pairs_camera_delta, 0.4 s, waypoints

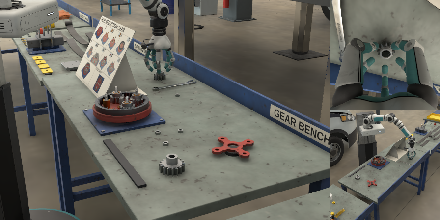R -22 -189 1927, 2 93 37, 11 -37 92, 59, tips 0 -37 147, 35 -11 147, 22 31 147, -22 31 147, -35 -11 147. Base. Camera 584, -2 -93 -37

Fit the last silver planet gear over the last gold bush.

position x=-2 y=+13 z=+7 grip=-11 thumb thumb_x=+0 thumb_y=+8 thumb_z=+0 index index_x=-7 index_y=+3 index_z=+0 middle middle_x=-4 middle_y=-6 middle_z=+0 ring ring_x=+4 ring_y=-6 ring_z=+0 little little_x=+8 little_y=+3 little_z=+0 | base forward=+0 left=+0 turn_left=+0.0
